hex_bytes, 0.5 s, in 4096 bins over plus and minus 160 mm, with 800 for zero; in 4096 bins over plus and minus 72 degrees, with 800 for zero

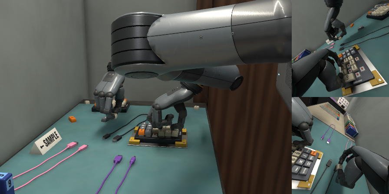R -102 290 848, -2 100 0, -44 -1 -90, 5, tips 17 31 107, 25 59 109, 6 45 66, -13 41 59. L 56 307 785, -1 100 0, 100 1 4, 9, tips 17 -28 108, 26 -64 109, 6 -44 74, -13 -40 67. Camera 348, 0 26 97, 100 0 0

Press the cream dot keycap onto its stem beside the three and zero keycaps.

BA86F68057FE7FC3B4FFF80080080080080080080080080080080080055555F72E8017FF7DBE77800800800800800800800800800800800800
